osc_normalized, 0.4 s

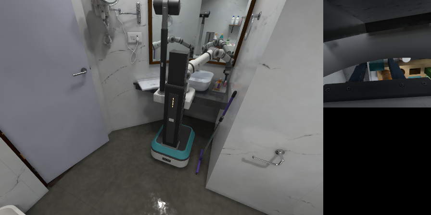R 656 -418 804, -1 -7 -100, -100 8 0, 48. Base. Camera -1141 -257 1434, 77 30 -56, 38 -93 3

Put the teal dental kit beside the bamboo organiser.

[-0.004, -0.002, -0.004, 0.000, 0.000, 0.000, 0.57, 0.000, 0.000, 0.000]
